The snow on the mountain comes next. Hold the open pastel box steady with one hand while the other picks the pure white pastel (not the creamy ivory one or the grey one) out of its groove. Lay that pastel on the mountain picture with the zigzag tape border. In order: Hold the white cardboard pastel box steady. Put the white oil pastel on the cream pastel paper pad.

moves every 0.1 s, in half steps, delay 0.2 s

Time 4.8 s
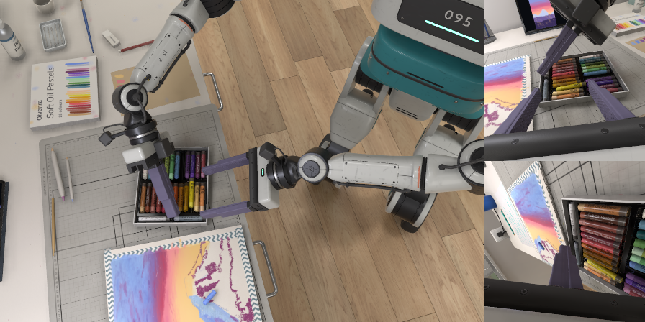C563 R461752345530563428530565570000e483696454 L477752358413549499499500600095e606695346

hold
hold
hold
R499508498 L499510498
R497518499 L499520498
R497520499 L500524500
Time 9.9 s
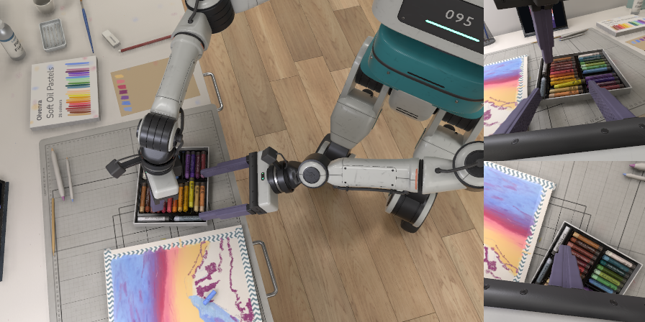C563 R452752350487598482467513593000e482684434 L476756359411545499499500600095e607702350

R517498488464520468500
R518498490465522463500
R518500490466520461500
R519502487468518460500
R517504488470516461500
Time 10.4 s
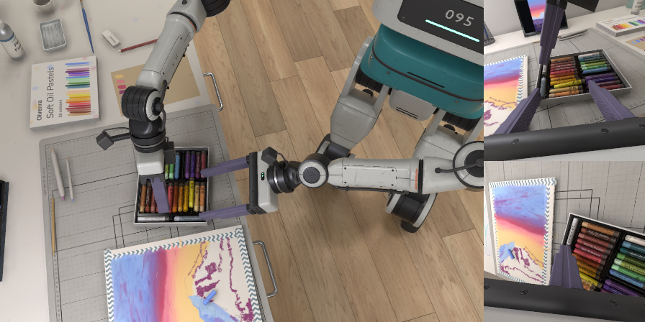C563 R457750348507589454492546588000e480688446 L476756359411545499499500600095e607702350

R513506489473514463500
R510508492479512467500
R508510493485508473500
R505510496489506480500
R501508497494504487500
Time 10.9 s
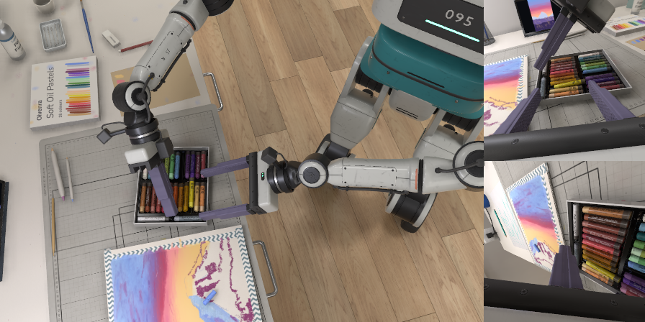C563 R461751345526568432523564573000e482695454 L476756359411545500499500600095e607702350

R499510498
R497518499499500498500
R495522497
R495522497
R497518499
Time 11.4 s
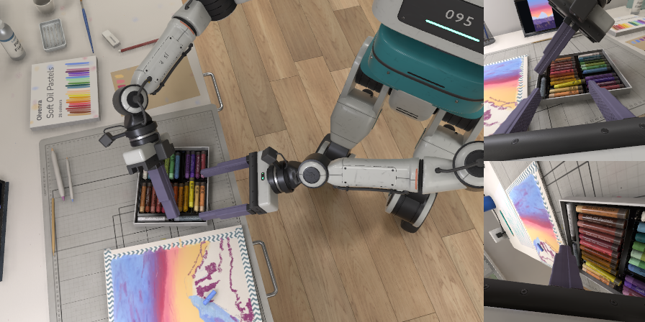C563 R461754345530563428530565570000e483698453 L476756359411545500499500600095e607702350

R497514499
R497510499
hold
R496508499
R492508501
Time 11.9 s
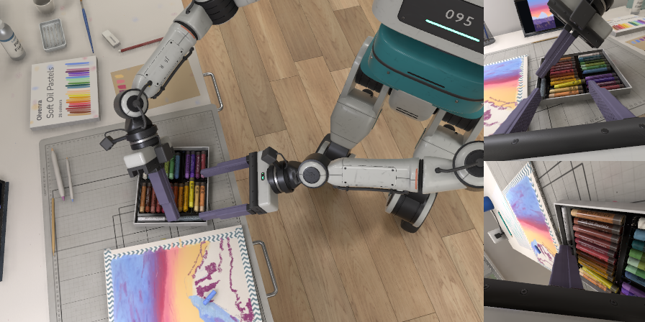C563 R461756344530563428529565570000e484700452 L476756359411545500499500600095e607702350

R487508500
R489506497
R489506497500500500500
hold
hold
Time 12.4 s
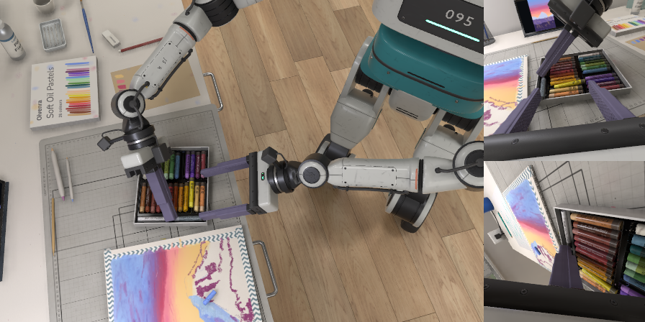C563 R459757345530563429529565570000e484700451 L476756359411545500499500600095e607702350

R491504499
hold
R489500499
R489496499
R489492499
R487488500
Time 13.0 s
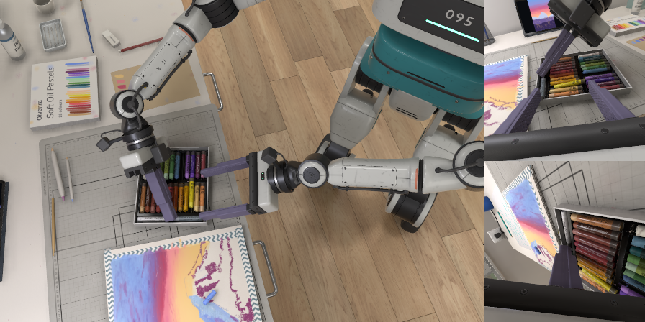C563 R459757345531563429529565570000e484700450 L476756359411545500499500600095e607702350

R487488504
R486490509
R487496517
R487502523
R487508523
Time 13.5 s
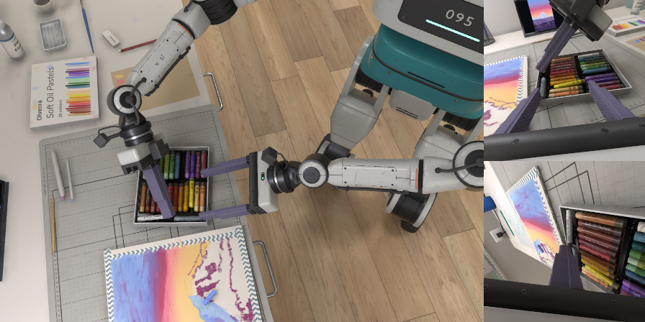C563 R459753346531562429529565570000e483698452 L476755359411545500499500600095e607702350

R489512523
R492512520
R497506511503502503510
R503500503508498512507
R504496501514494525509e489468512
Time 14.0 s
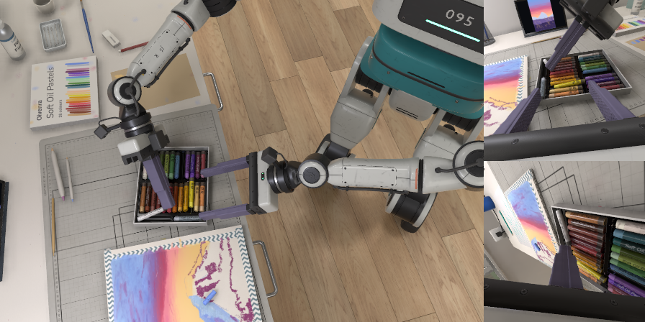C563 R458754351531563428529565570000e483698456 L476755359411545500499500600095e607702350

R500494500521490533500
R494494500525486538503
R487498498527484537500
R480502498529482537513
R480506496531482536500
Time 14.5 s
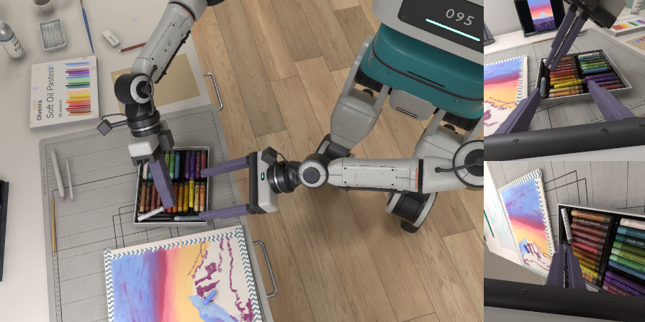C563 R459752352518579441508559581004e481691457 L476756359411545500499500600095e607702350

R482506496532482534505
R482508496534480533500
R482508496535480530504
R484510495534480527500
R486510496531482524500
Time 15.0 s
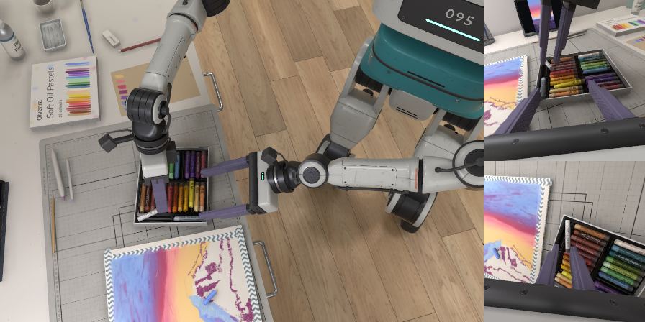C563 R454752351497595468477530592022e480686443 L476756359411545500499500600095e607702350

R489508497522488516500
R492506496514492510500
R497506497508496504500
hold
hold
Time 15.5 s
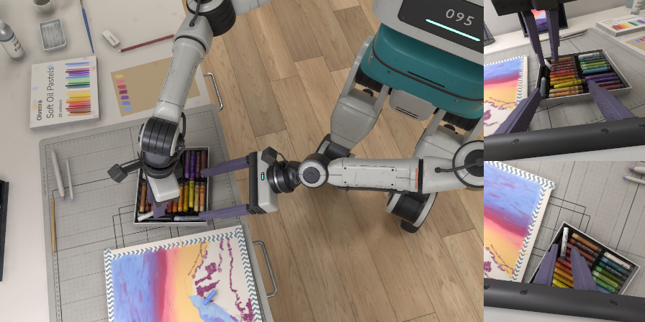C563 R451754350481598491460500592026e484684428 L476756359411545500499500600095e607702350

hold
hold
R497506499
R496508499
hold
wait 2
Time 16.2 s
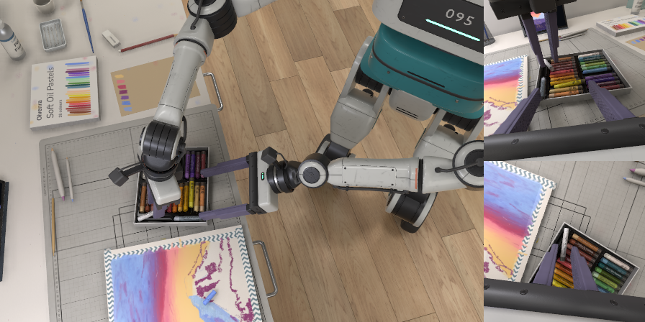C563 R451754350481598492460500592026e484684428 L476756359411545500499500600095e607702350

R494508496
R489512493500498500497
R489516493
R490518495500498500500
R493516498500498500496
R497512499
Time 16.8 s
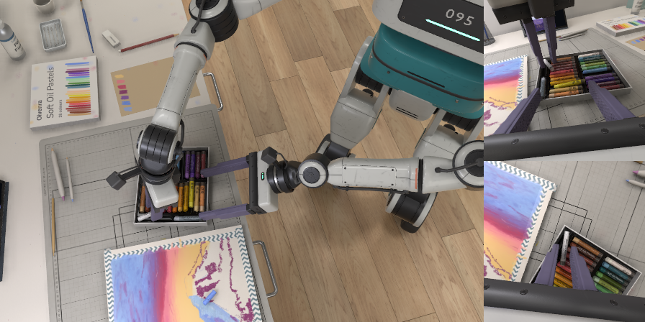C563 R449757349481598491459500591023e485684426 L476756359411545500499500600095e607702350

hold
hold
R497504499500500500496
hold
R497504499502500499496
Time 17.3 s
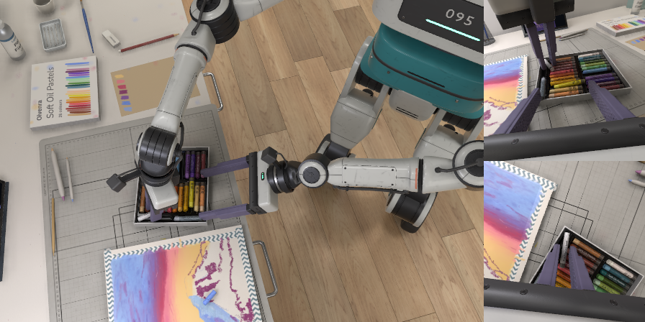C563 R449758349481598491458500591015e485685425 L476756359411545500499500600095e607702350

hold
R499504498500500500497
hold
hold
hold
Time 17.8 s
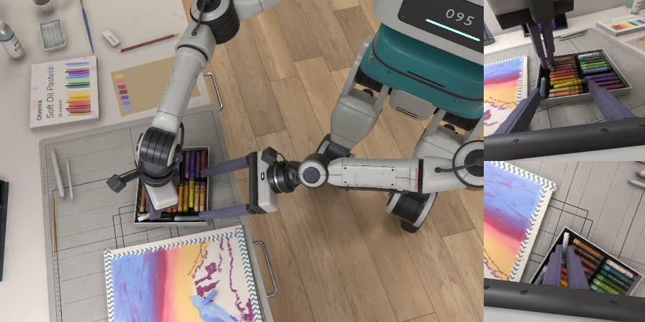C563 R449758349481598491458500591010e485685425 L476756359411545500499500600095e607702350

R497496499
R499486498500498500500
R505472490500492500500
R516466478498486501500
R534470455496478501500
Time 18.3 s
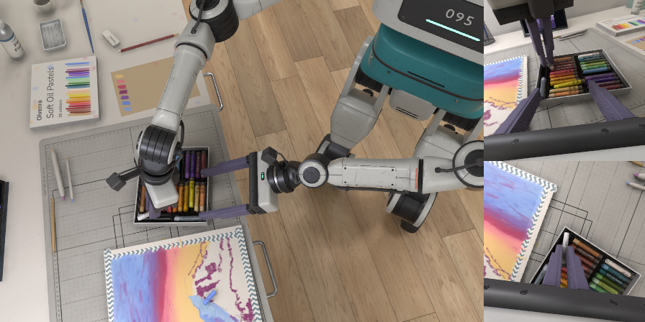C563 R449755349481598491457500590010e485684426 L476756359411545500499500600095e607702350

R549480438497472503500
R556492427497470503500
R558504426495470504500
R558516426496470506500
R555524429496470506500
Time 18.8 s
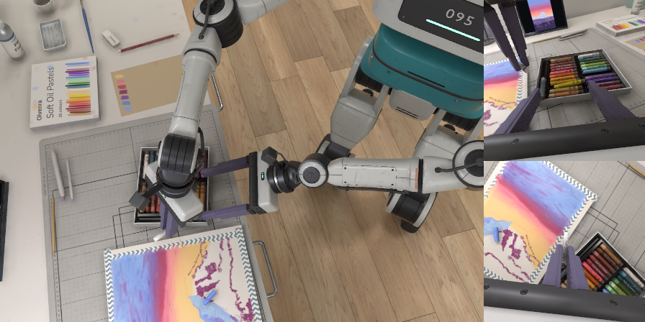C563 R461749334481597483437501578010e487682420 L476756359411545500499500600095e607702350

R546534443495474504500
R534540457497480503500
R518534473497486503500
R508526487497490503500
R501520497
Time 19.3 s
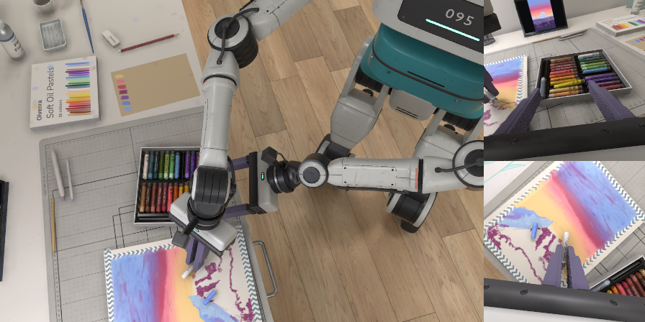C563 R475756318482595475420500560010e495685409 L476756359411545500499500600095e607702350

R497516499
hold
hold
R498508501502500499520 L509522495
R498506501 L509510495
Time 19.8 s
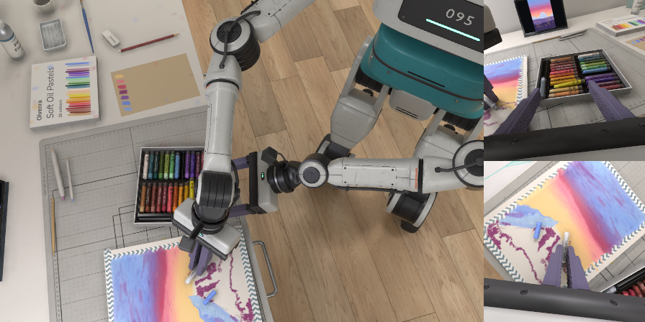C563 R475759317481595474418500558010e496687409 L476756359411545500499500600095e607702350

R498504501 L509492495
R498496501 L509472495
R504480501 L515436499
R503462503 L525414500
R504448505 L532410500
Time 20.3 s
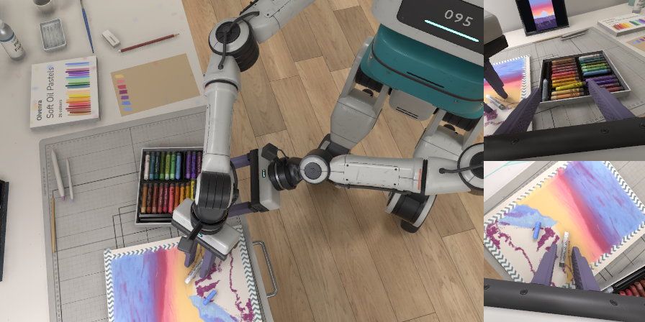C563 R475759317481595474418499558030e496687409 L478751359412548499498500600095e608699347

R504440505 L530420501e525458460
R504438505 L517452501e516478478
R504444505
R501458504
R501470502
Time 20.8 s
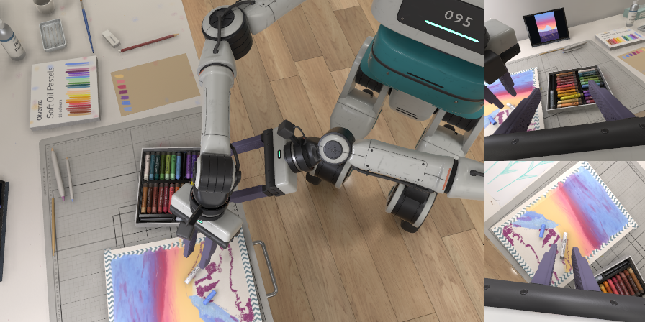C563 R476743319481595474418500558030e492681411 L484732359413548499499500600095e614688336

R503486501
hold
R500502500
hold
R500500500
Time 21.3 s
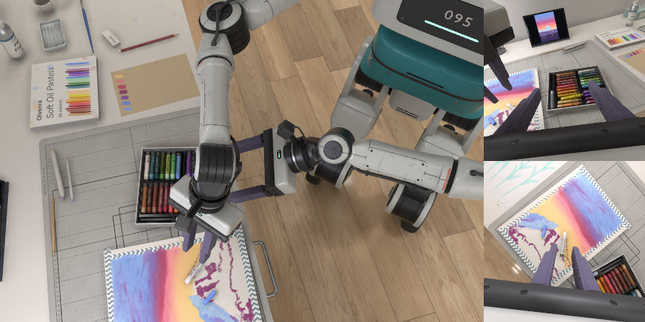C563 R476738319481595474418500558030e491678412 L484732359413548499499500600095e614688336

hold
R500498500
hold
R500498500
hold
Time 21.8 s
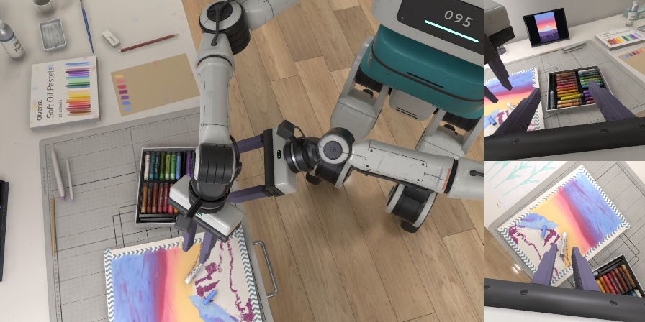C563 R476737319481595474418500558030e491678412 L484732359412548499499500600095e614688336

hold
hold
hold
hold
hold
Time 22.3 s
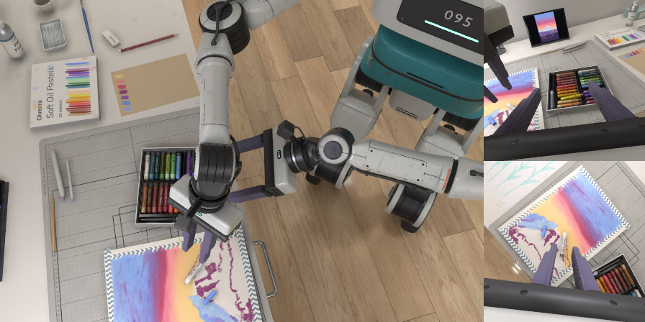C563 R476737319481595474418500558030e491678412 L484732359412548499499500600095e614688336

hold
hold
hold
hold
hold
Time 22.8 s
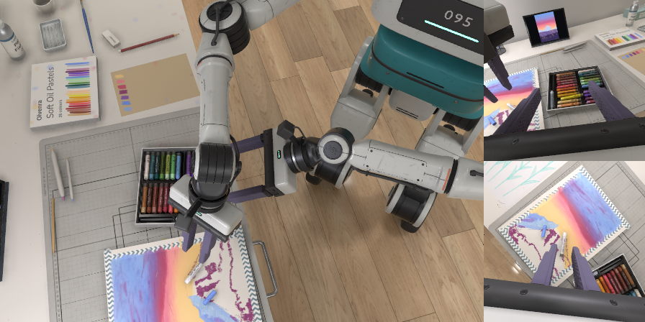C563 R476737319481595474418500558030e491678412 L484732359412548499499500600095e614688336

done
